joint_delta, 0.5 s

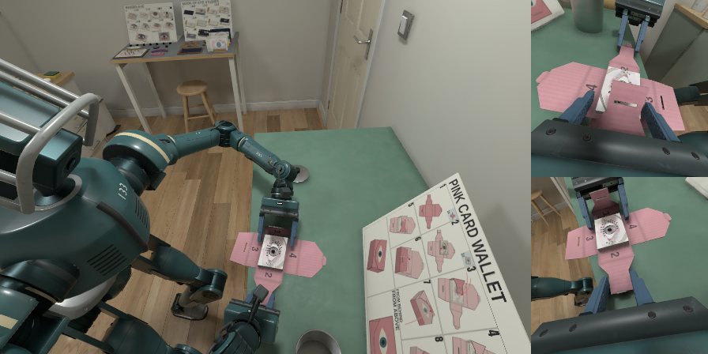R joints 86 43 -96 105 -66 41 -40, 449 -18 25, 3 74 -67, 100 -4 0, 37. L joints 56 60 -63 100 -55 60 -68, 449 153 16, 1 -84 -55, -100 0 0, 86. Torso joints 267. Base. Camera 545 -242 680, -19 69 -70, 97 22 -6

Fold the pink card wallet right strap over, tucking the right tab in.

R647372437466423655685497 L498499496499493498499500 B500500500
